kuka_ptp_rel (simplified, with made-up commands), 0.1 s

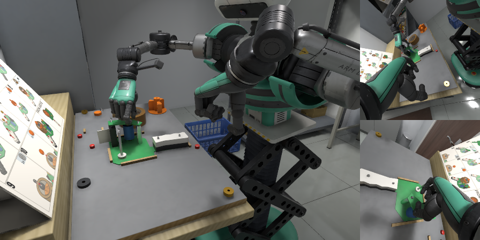R joints 101 50 -90 110 95 -53 -6, 487 -54 104, 0 1 -100, 43 90 1, 13, tips 17 27 107, 17 67 108, 6 43 74, -10 40 66, -22 39 60. L joints 123 93 -91 123 128 -83 -45, 351 270 212, 1 0 -100, -17 99 0, 24, tips 16 -20 106, 16 -74 108, 6 -43 74, -10 -40 66, -22 -39 60. Torso joints 211. Base. Camera 587 643 440, -33 -84 -43, -93 36 -1

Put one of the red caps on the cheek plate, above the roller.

R: PTP_REL {A1 1.05, A2 0.51, A3 -0.18, A4 1.55, A5 -1.60, A6 -0.65, A7 3.83}
R: GRIP(18.1)
R: SET_thumb({thumb_x -1.4, thumb_y -6.1, thumb_z 0.4})
R: SET_index({index_x -0.4, index_y 6.4, index_z -0.2})
L: PTP_REL {A1 0.03, A2 0.07, A3 0.03, A4 0.07, A5 0.01, A6 -0.02, A7 0.02}
L: GRIP(23.8)
